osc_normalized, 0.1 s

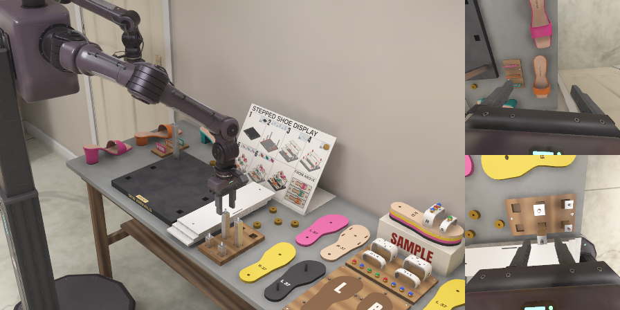R 412 -535 136, 0 0 -100, -99 -16 0, 44. L 492 277 269, 1 0 -100, 0 100 0, 110. Base. Camera -384 -1735 1106, 50 73 -48, 83 -56 1

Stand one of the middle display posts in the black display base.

[-0.002, 0.001, -0.079, 0.000, 0.000, 0.000, 0.19, 0.002, 0.000, -0.001, 0.000, 0.000, 0.000, -1.00, 0.000, 0.000, 0.000]
